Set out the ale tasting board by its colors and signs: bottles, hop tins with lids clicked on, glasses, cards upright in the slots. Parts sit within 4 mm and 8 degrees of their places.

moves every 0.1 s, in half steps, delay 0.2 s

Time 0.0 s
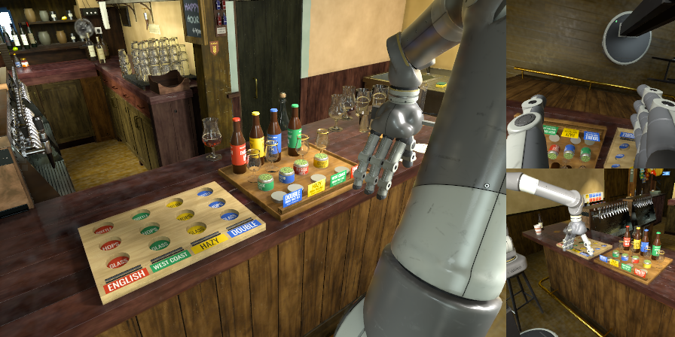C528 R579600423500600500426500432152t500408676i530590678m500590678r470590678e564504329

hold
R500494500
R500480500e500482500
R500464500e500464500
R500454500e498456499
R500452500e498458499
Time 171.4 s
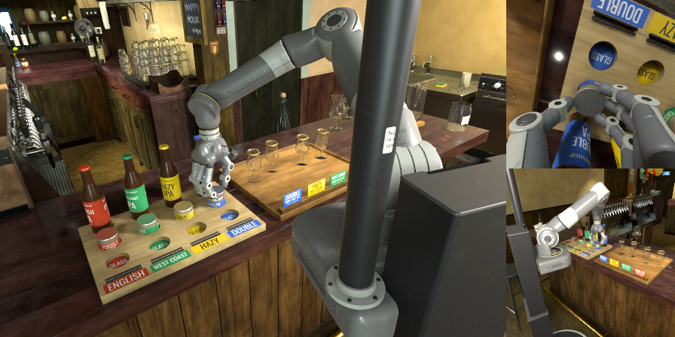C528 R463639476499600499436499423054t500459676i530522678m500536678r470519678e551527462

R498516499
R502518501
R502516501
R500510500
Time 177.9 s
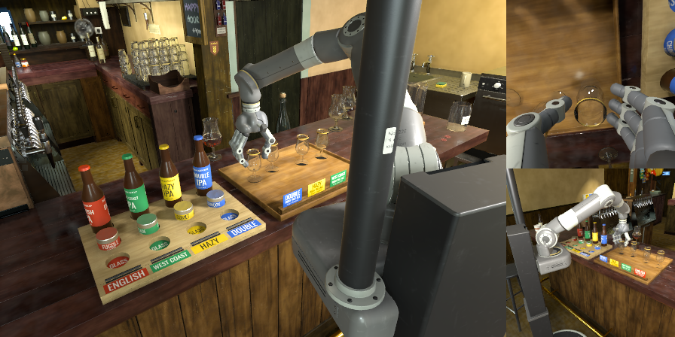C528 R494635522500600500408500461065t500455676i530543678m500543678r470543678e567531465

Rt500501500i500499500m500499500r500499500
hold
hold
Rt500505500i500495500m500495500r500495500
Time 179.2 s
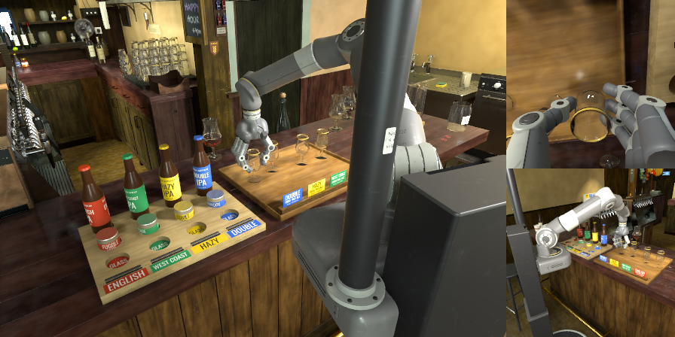C528 R494640522500600500408500461050t500462676i530530678m500536679r470531678e567533467

Ri500495500r500495500
Ri500495500r500495500
Ri500495500r500495500
Ri500494500r500495500
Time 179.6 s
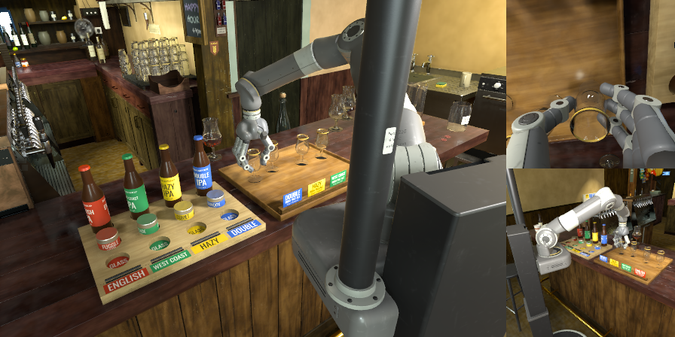C528 R494640522500600500408500461050t500462676i530524678m500536679r470524678e567533467

Ri500499500r500495500
Rr500495500
Rr500494500
Rr500494500
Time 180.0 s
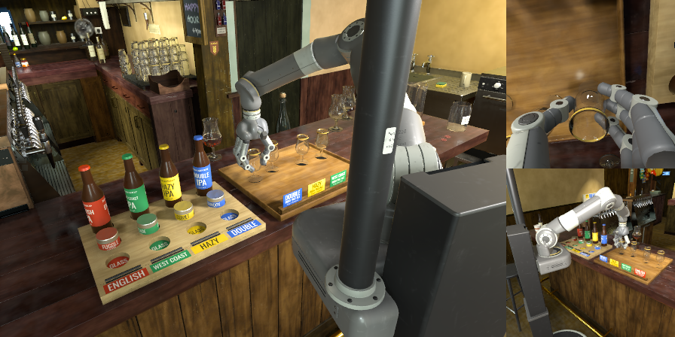C528 R494640522500600500408500461051t500461676i530521679m500535678r470519678e567533467

Rr500493500
Rr500493499
Rr500492499
Ri500498499m500499499r500496498
Rt500506499i500497499m500497499r500495498
Rt500510498i500495498m500495499r500493497
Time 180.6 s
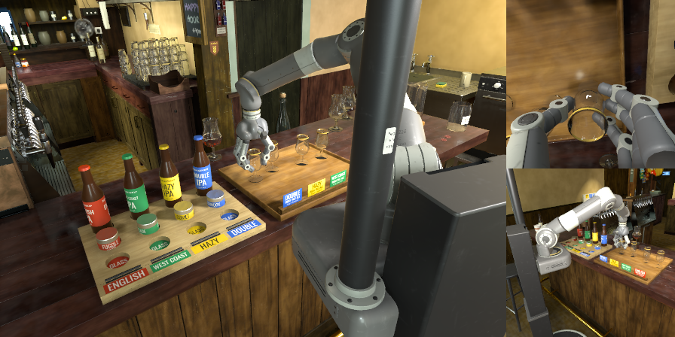C528 R494639522500600500408500461052t500460676i530521679m500535678r470514680e567533467

Rt500512497i500495498m500495499r500492496
Rt500510498i500496499m500497500r500492497
Rt500508499i500497500m500498500r500493498
Rr500493498
hold
Rt500508498
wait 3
R501502498
hold
hold
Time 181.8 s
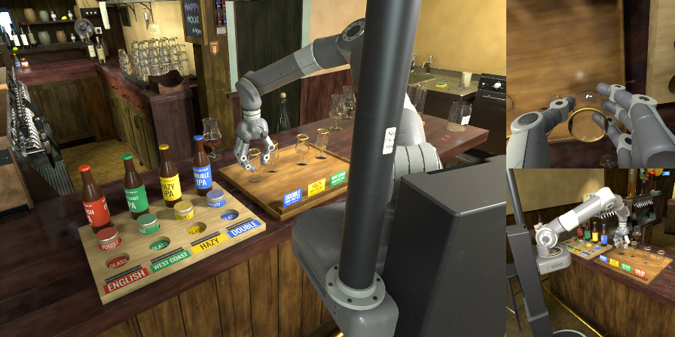C528 R494639522500600500408500461048t500461676i530519678m500532678r470514679e567533467

Rt500509498i500497498m500497499
Rt500510498i500496498r500492497
R500498500t500511498
R500484500t500508499i500498500m500498500r500493498
R499466497
R498454490
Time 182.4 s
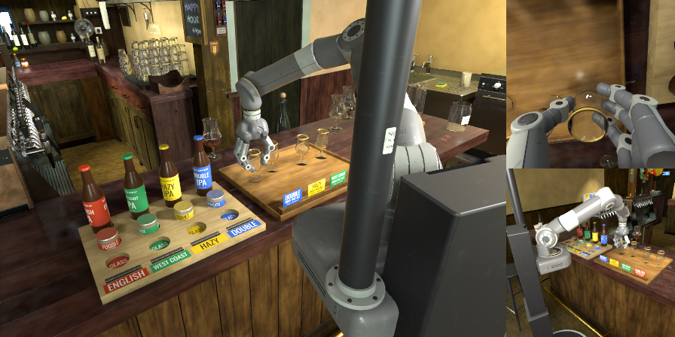C528 R494639522500600500408500461048t500461676i530519677m500532678r470514679e568533467

R498454477500498500500i500497499r500492497
R496468451498490499500t500509498i500496499m500497499
R492480427498484499500t500510498i500495498m500496499e518468478
R491492408500482500500r500491497e522468475
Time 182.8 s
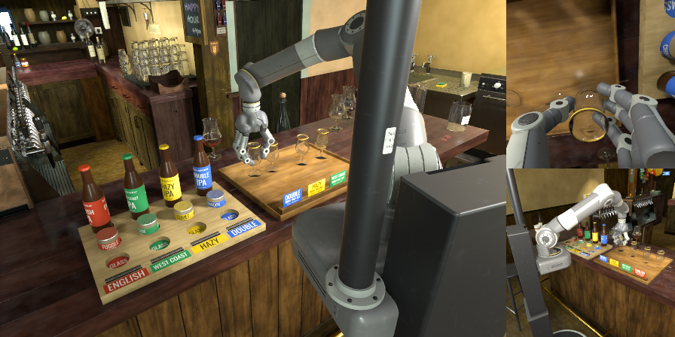C528 R494631519500600500408500461048t500461676i530519678m500533678r470515680e568528463

R490498396500480500500e518466473
R489500394500480500500i500496499e511468474
R486500394498480499500e508470475
R487500393498478499500
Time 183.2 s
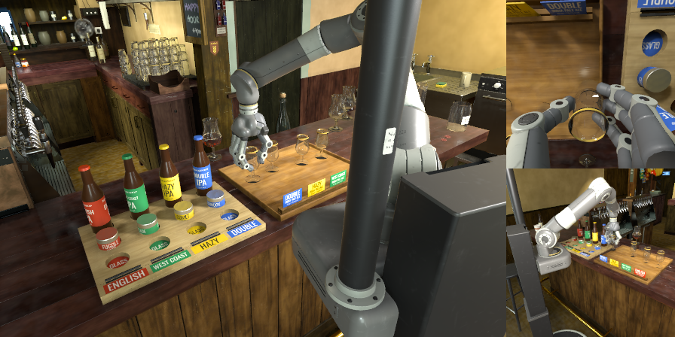C528 R492629500500600501414500448048t500461676i530519678m500532678r470514679e572520458

R486500394497478501500
R478500397497480501500
R467500401498480499500e478488491
R449502409498478499500e463498502
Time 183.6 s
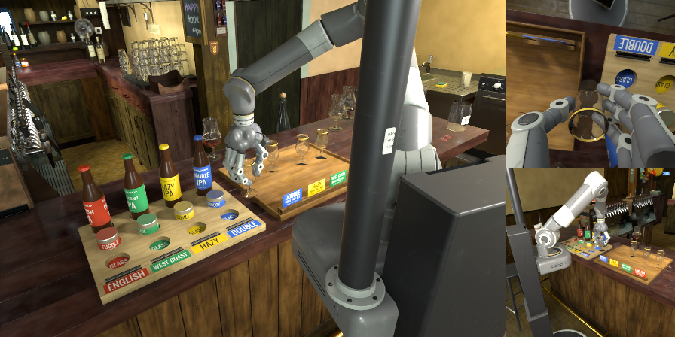C528 R489629476500600501424500435048t500461676i530519678m500532678r470514679e573513452

R435502420500478500500e447504507
R422502429500478500500
R413500438497478501500
R410500443497480501500
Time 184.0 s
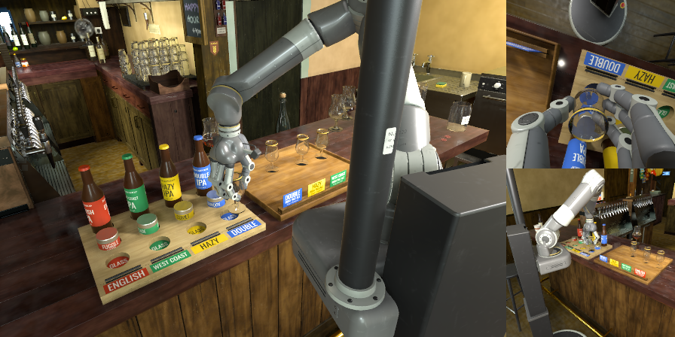C528 R478629456500600501436501423048t500461676i530519678m500532678r470514679e564512451

R409500445500480500500
R409502445500480500500e416528502
R409502445499480502500e420532500
R408502447499480502500e419530492
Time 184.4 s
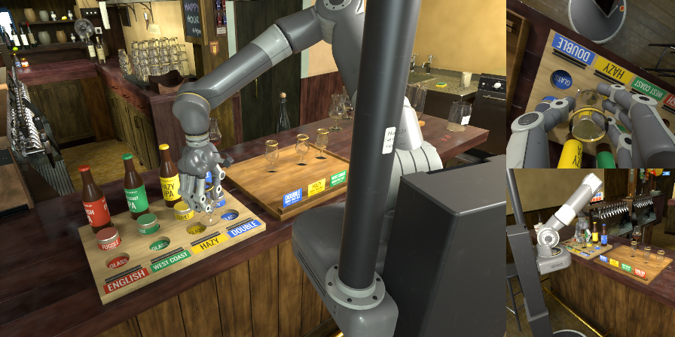C528 R459630442501600500449500414048t500461676i530519678m500532678r470514679e545515452

R408500447501480503500e416530484
R410500443501480503500e419530479
R410500443499480502500e417532474
R409500445499480502500e418532467
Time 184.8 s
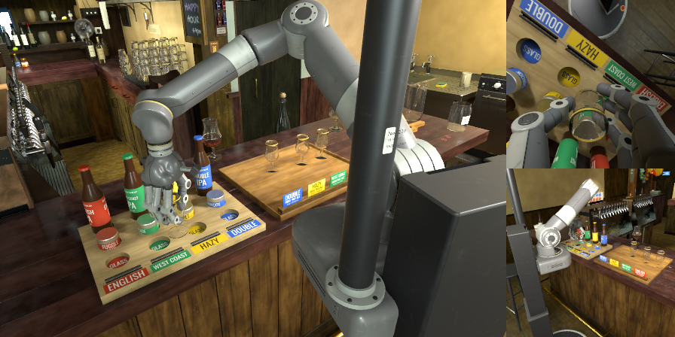C528 R438630430500600500463500407048t500461676i530519678m500532678r470514679e526523450

R410500448502480501500e421534462
R416502449502480501500
R427502454499482502500
R452510471499490502500
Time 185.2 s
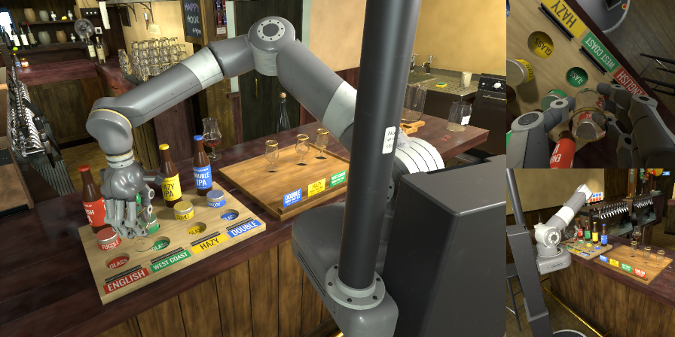C528 R417631418501600500478500402048t500461676i530519678m500532678r470514679e507530443

R476518486501496503500
R493514496501498503500
R500504500
hold
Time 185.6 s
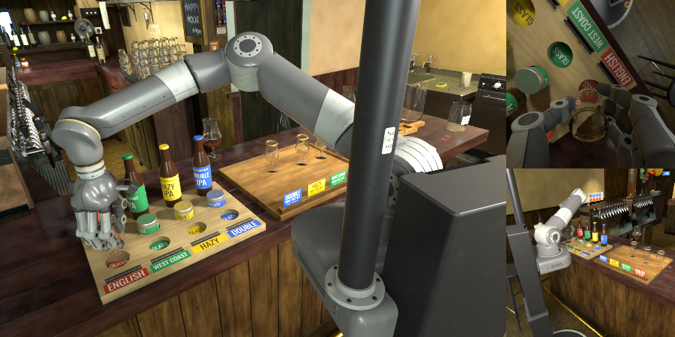C528 R406633410501600500487500401048t500461676i530519678m500532678r470514679e497536436

hold
R500498500
hold
hold
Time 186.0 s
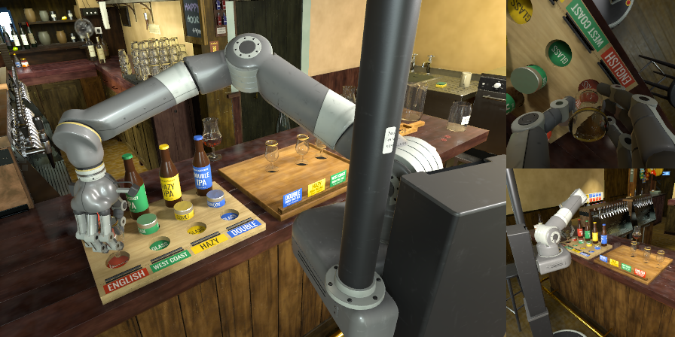C528 R406634410500600500487500401048t500461676i530519678m500532678r470514679e497537436

hold
hold
hold
R502498501
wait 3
R499498497
R499500497497500501500
R499508497
R500516500
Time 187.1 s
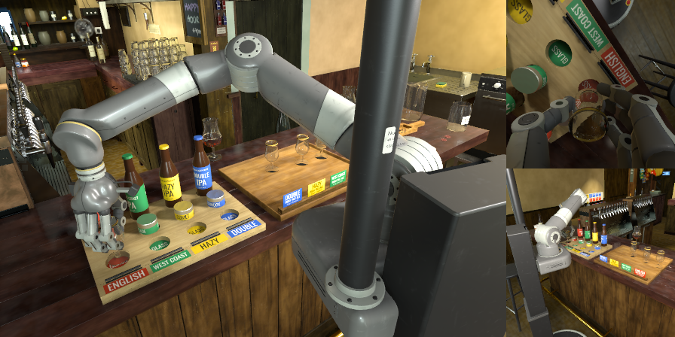C528 R406634410500600500487500401048t500461676i530519678m500532678r470514679e497536436

R500520500
R500518500
R502510501
R502502501
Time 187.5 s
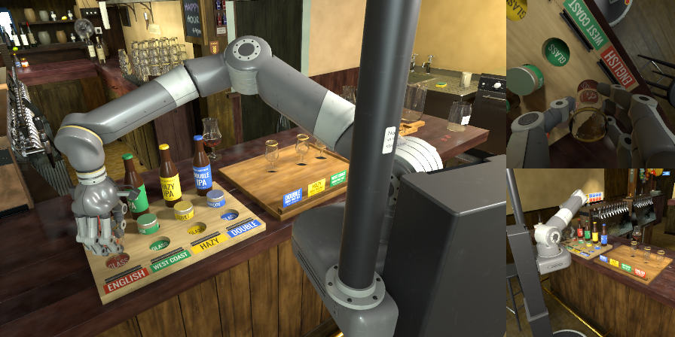C528 R405637410500600499487499401048t500461676i530519678m500532678r470514679e496538437

hold
hold
Rt500505499i500498499m500498499r500496498
Rt500499500i500499500m500499500r500499500
Rt500498500i500502500m500502500r500502500
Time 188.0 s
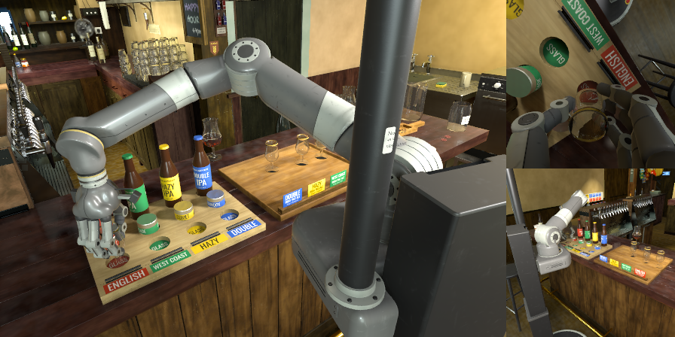C528 R405638410500600499487499401048t500461676i530519678m500532678r470515679e496539437

Rt500497500i500503500m500503500r500503500
Rt500497500i500505500m500505500r500504500
Rt500493500i500513500m500508500r500512499
Rt500490500i500525499m500511500r500522498
Rt500493499m500507500r500530497
Rt500498500i500513500m500503500r500519499
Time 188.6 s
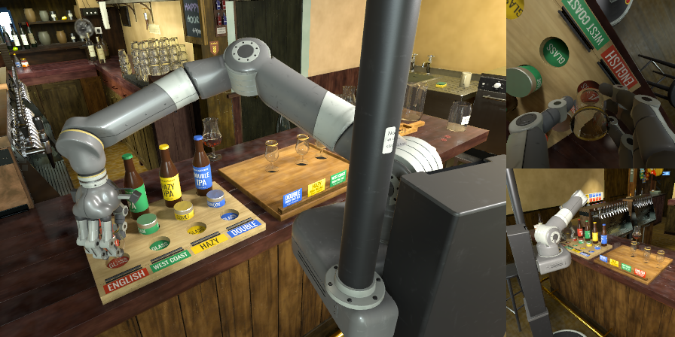C528 R405638410499600499487499401057t500457676i530524678m500537678r470520679e496539437

Rt500503500i500503500r500508500
R500490500t500504500
R500470500
R502442501e512476495
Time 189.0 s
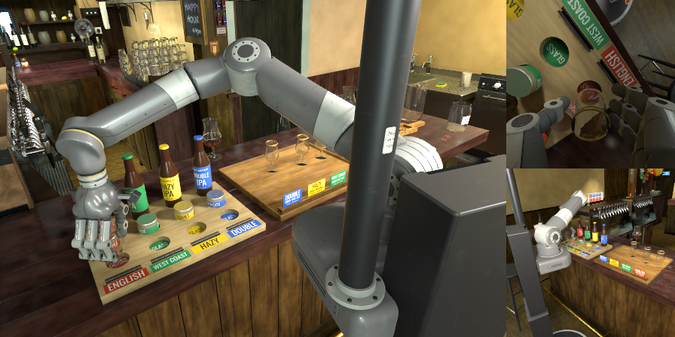C528 R405638410499600499487499401069t500451676i530544678m500544678r470545678e496539437

R502418501e517466493
R519420516500504500500e530458499
R544442542500512500500e549456518
R565470567501518498500e565464535
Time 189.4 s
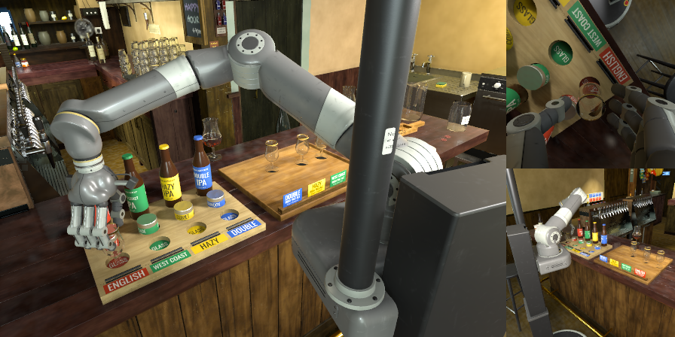C528 R405626410499600499487499401066t500454676i530544678m500543678r470543678e499533436

R573486577501520498500
R575496578498520499500
R574498575498520499500
R576498576501520498500
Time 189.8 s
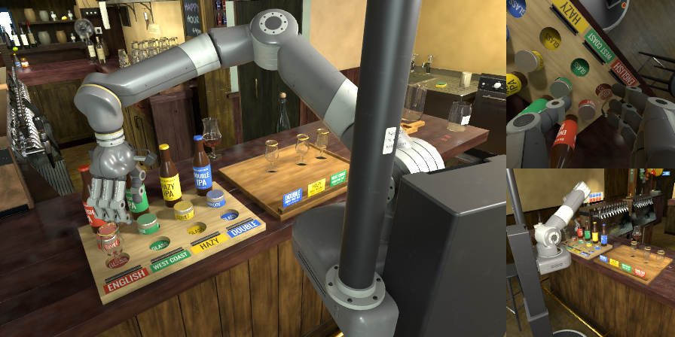C528 R418618423499600500476499403066t500454676i530544678m500543678r470543678e512525442

R576498576501520498500e572482525
R576498576501520498500e571486525
R575498578499520497500
R573498577498522499500
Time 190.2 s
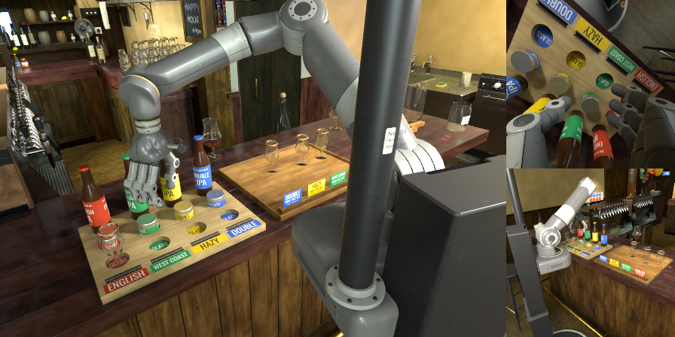C528 R434617440499600500461499408066t500454676i530544678m500543678r470543678e529519449

R574498576500522500500
R575498578501520498500
R571498581501520498500e557494507
R568498582501520498500e555500507
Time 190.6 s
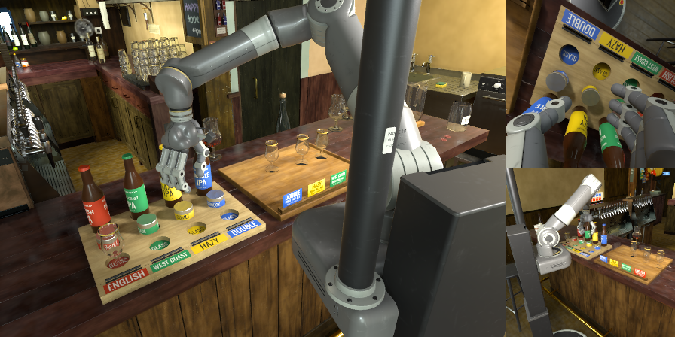C528 R451617457499600499446499416066t500454676i530544678m500543678r470543678e545515452

R568498584501520498500e548500506
R565498584500520500500
R562498585500520500500
R560498589501522498500
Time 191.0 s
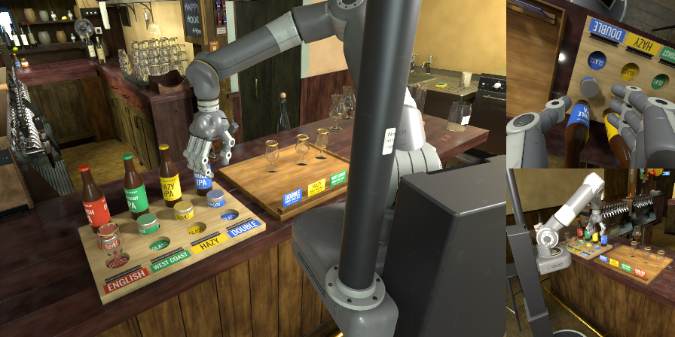C528 R467616476499600500434499425066t500454676i530544678m500543678r470543678e558514453

R560498589501522498500
R559498588501520498500
R560498589501520498500e524518514
R560498589500520500500
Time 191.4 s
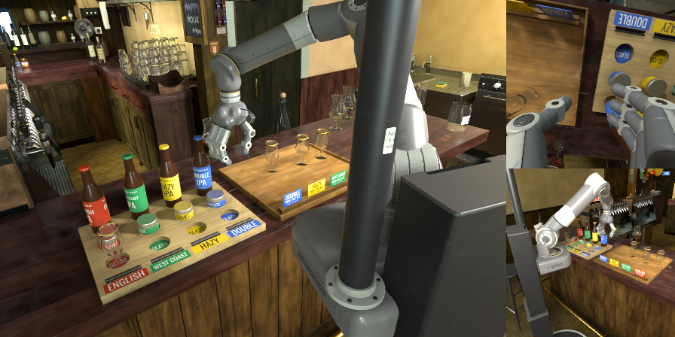C528 R481616495499600500422499437066t500454676i530544678m500543678r470543678e565515454

R560498589500520500500
R559498586503520499500
R560498586503520499500
R560498586501520498500
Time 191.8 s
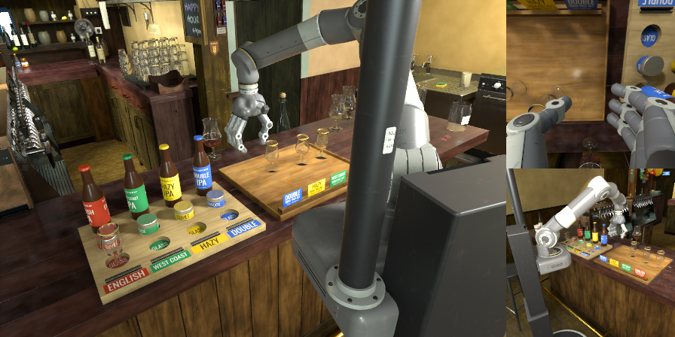C528 R494615515499600499414499450066t500454676i530544678m500543678r470543678e570520458

R556498584501520498500e503532521
R544504567501516498500
R530512542500510500500
R514510521502504501500
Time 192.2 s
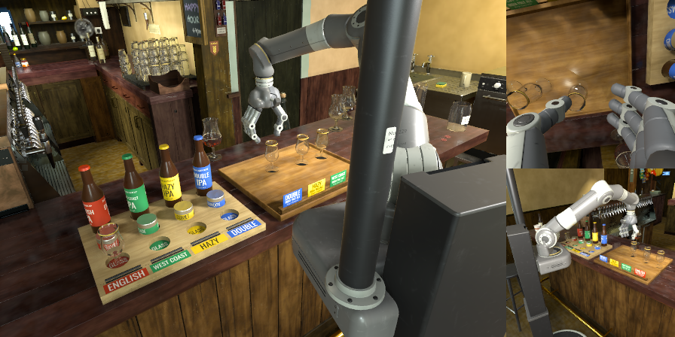C528 R507615535500600499407500464066t500454676i530544678m500543678r470543678e571526462

R504506506503502499500
hold
hold
hold
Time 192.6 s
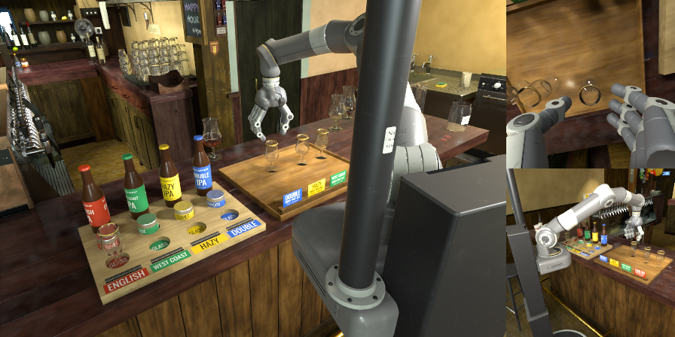C528 R512617541500600500405500469066t500454676i530544678m500543678r470543678e571529464

hold
R500514500
R499532502
R499550502
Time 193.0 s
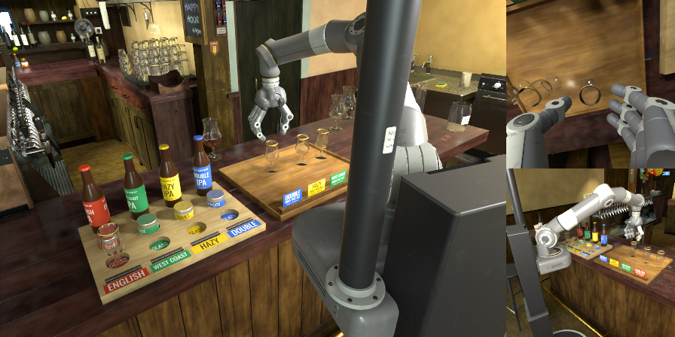C528 R511617541500600500405500469066t500454676i530544678m500543678r470543678e571529464

R500564500
R501568498
R500564500t500504500i500496500m500497500r500497500
R500550500t500503500i500499500m500499500r500499500e507528513
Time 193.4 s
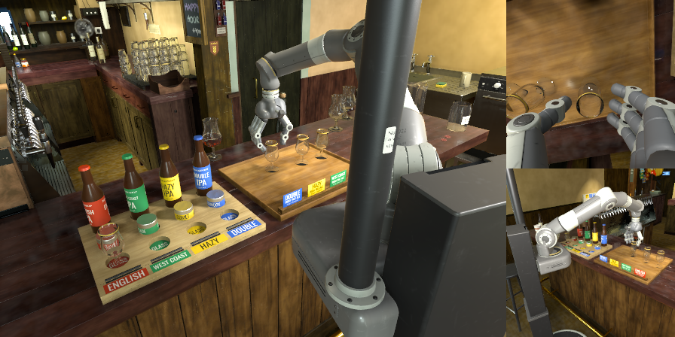C528 R511630541500600500405500469066t500454676i530544678m500543678r470543678e571533466

R500534500t500503500i500497500m500497500r500497500
R500516500t500503500i500499500
Rt500506499i500497500m500496500r500496500
Rt500502500i500499500m500499500r500499500
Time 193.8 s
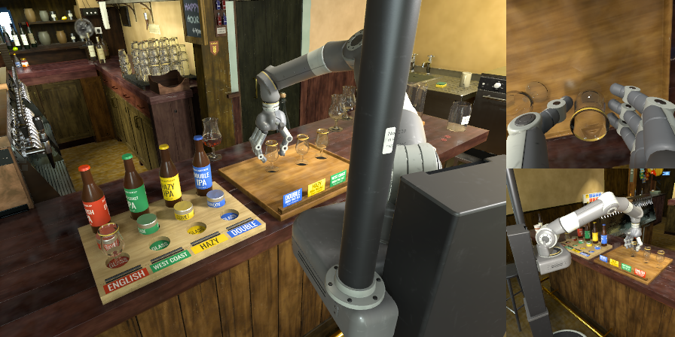C528 R512639541500600500405500469062t500457676i530542678m500542678r470542678e572539469

Rt500499500
hold
Rt500504500i500496500m500496500r500496500
Ri500495500m500495500r500495500
Rr500495500
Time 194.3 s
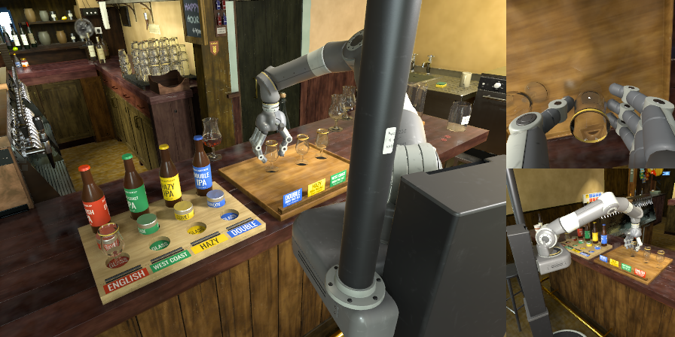C528 R511639541500600500405500469058t500458676i530540678m500540678r470540678e572539469

Rt500505500i500495500m500495500r500495500
Rt500499500i500495500m500501500r500495500
Rt500499500r500495500
Ri500496500r500495500
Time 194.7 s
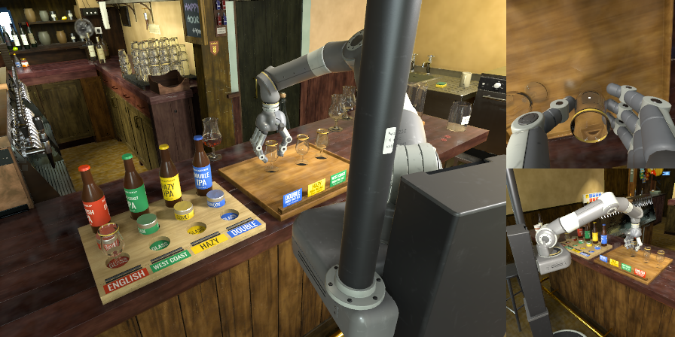C528 R511639541500600500405500469051t500462676i530535678m500537678r470535678e572539469

Ri500496500r500495500
Ri500496500r500495500
Ri500496500r500495500
Ri500496500r500495500
